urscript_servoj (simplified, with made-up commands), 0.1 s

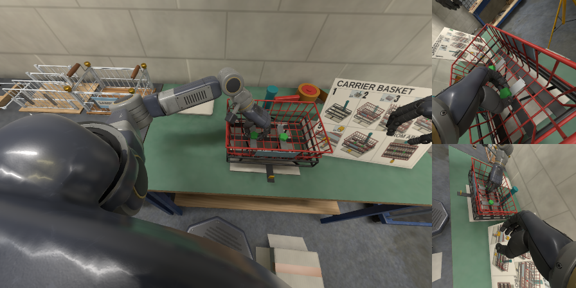R joints 52 82 -56 68 102 -99 -56, 525 -284 278, 0 0 -100, 26 97 0, 30, tips 15 24 124, 21 70 125, 4 69 125, -13 70 122, -27 72 109. L joints 42 65 -80 92 85 -68 -34, 474 66 111, 0 0 -100, -22 98 0, 20, tips 21 -29 123, 24 -63 124, 4 -65 124, -10 -42 56, -22 -42 51. Torso joints 621. Base. Head 28 58. Camera 94 32 617, 47 24 -85, 46 -89 0
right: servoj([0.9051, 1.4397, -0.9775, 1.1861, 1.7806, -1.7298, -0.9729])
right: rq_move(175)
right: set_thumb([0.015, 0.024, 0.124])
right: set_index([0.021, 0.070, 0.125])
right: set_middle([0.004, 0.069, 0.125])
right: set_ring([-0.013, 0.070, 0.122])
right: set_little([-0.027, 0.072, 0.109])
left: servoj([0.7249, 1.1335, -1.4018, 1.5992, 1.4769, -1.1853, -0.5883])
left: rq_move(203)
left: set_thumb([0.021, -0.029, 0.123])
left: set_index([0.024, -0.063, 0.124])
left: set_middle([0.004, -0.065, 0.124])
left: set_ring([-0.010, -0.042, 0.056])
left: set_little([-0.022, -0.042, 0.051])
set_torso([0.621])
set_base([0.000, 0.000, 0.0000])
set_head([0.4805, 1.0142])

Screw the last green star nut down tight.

right: servoj([0.9041, 1.4396, -0.9780, 1.1832, 1.7801, -1.7296, -0.9749])
right: set_index([0.021, 0.069, 0.125])
right: set_little([-0.027, 0.073, 0.109])
left: servoj([0.7019, 1.1391, -1.3856, 1.5567, 1.5264, -1.2179, -0.6846])
left: rq_move(242)
left: set_thumb([0.012, -0.065, 0.105])
left: set_index([0.021, -0.048, 0.118])
left: set_middle([0.005, -0.047, 0.117])
left: set_ring([-0.011, -0.043, 0.056])
left: set_little([-0.021, -0.042, 0.051])
set_base([0.000, 0.000, -0.0001])
